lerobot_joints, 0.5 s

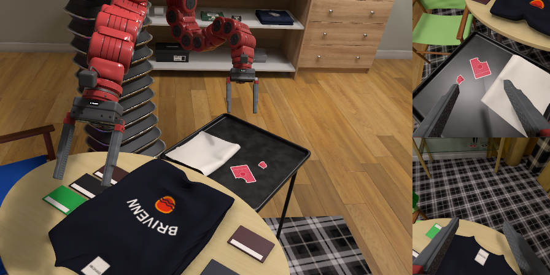R joints 3 21 24 12 6 -24 -158, 650 -653 1103, 38 -64 -67, -86 -50 -1, 76. L joints -3 1 -4 31 20 -33 142, 556 6 916, 44 -47 -77, -74 -67 -1, 76. Torso joints 783. Camera 1097 -891 1535, -49 65 -58, 77 64 6
{"right_j1.pos": 3.4, "right_j2.pos": 20.5, "right_j3.pos": 24.0, "right_j4.pos": 11.9, "right_j5.pos": 6.1, "right_j6.pos": -23.9, "right_j7.pos": -158.3, "right_grip.pos": 95, "left_j1.pos": -2.6, "left_j2.pos": 1.4, "left_j3.pos": -3.9, "left_j4.pos": 31.4, "left_j5.pos": 19.8, "left_j6.pos": -33.4, "left_j7.pos": 142.1, "left_grip.pos": 96, "t1.pos": 783.4}

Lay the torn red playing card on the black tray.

{"done": true}
